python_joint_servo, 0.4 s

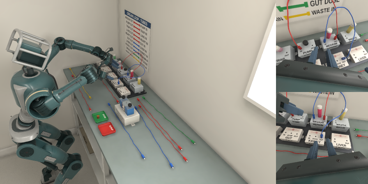R joints 116 2 -114 92 -122 65 83, 569 69 110, 80 8 -59, 26 -94 22, 28. L joints 118 37 -120 84 -93 37 23, 673 179 146, 71 -23 -67, -44 -88 -17, 28. Torso joints 287. Base. Camera 62 -1352 973, 39 74 -55, 89 -46 2
right.servo_j([2.016, 0.033, -1.995, 1.611, -2.132, 1.127, 1.457])
right.gripper.move(0.028)
left.servo_j([2.061, 0.638, -2.102, 1.461, -1.619, 0.654, 0.404])
left.gripper.move(0.028)
torso.move(0.287)
base.move(0.000, 0.000, 0.000)

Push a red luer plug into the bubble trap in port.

right.servo_j([2.089, 0.116, -1.930, 1.575, -1.802, 1.122, 0.958])
left.servo_j([2.110, 0.687, -2.037, 1.395, -1.367, 0.938, -0.058])
